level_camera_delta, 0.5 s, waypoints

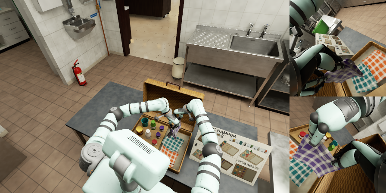R 189 876 660, 0 100 0, -90 0 44, 0, tips 13 28 105, 19 41 105, 3 42 106. L 152 875 587, 0 100 0, -89 0 45, 0, tips 13 -30 105, 19 -42 105, 3 -42 106. Base. Camera 1944, -3 70 71, 100 5 0

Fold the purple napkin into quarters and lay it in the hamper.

R508504481500500500499t503525490i497485493m501493496 L508503481t502476490i496515493m501508495 B500500500
